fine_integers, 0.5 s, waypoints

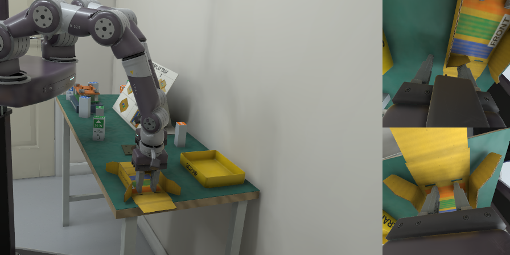R 484 -184 815, -6 10 -99, -87 -49 0, 34. L 464 -44 828, 1 0 -100, -86 -51 -1, 58. Base. Camera 669 -1253 1367, -6 95 -31, 99 10 10
48352,-18350,81529,-26594,15523,1669,3394,46432,-4368,82830,-27275,15492,-81,5785,0,0,0

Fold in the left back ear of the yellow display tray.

48385,-18297,80911,-26566,15524,1741,3451,47424,-6020,82746,-27302,15507,-115,5791,-9,15,2
